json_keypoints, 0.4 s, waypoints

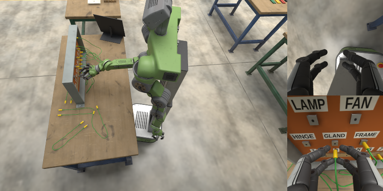R 601 -23 1028, 87 23 -44, 26 -97 0, 22, tips 18 -19 146, 18 19 147, -18 10 143, -18 -9 143. L -147 274 571, -27 11 -96, 96 1 -27, 40, tips 18 28 147, 18 -28 147, -18 -28 147, -18 28 147. Base. Camera 79 709 2112, -1 -50 -87, -99 -12 8
{"right": {"points": [497.6, -50.5, 1081.4, 596.1, -2.6, 1028.1, 606.9, -42.9, 1028.1], "thumb": [18.5, -18.9, 146.4], "index": [18.4, 18.9, 146.7], "middle": [-18.4, 9.7, 143.5], "ring": [-18.4, -8.7, 142.8]}, "left": {"points": [-114.3, 260.8, 685.6, -118.1, 274.5, 562.7, -175.7, 274.2, 579.1], "thumb": [18.4, 27.8, 146.6], "index": [18.4, -28.0, 146.6], "middle": [-18.4, -28.0, 146.6], "ring": [-18.4, 27.9, 146.6]}, "base": [0.0, 0.0, 0.000]}

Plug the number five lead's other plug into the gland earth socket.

{"right": {"points": [520.3, -43.6, 1081.6, 618.7, 4.3, 1028.2, 629.5, -36.0, 1028.2], "thumb": [18.5, -19.2, 146.2], "index": [18.4, 19.3, 146.2], "middle": [-18.4, 2.9, 140.5], "ring": [-18.4, -1.2, 139.2]}, "left": {"points": [-113.9, 260.9, 685.6, -117.5, 274.6, 562.7, -175.6, 274.3, 579.2], "thumb": [18.4, 28.0, 146.6], "index": [18.4, -28.4, 146.2], "middle": [-18.4, -28.4, 146.2], "ring": [-18.4, 28.3, 146.2]}, "base": [0.1, -0.1, 0.000]}
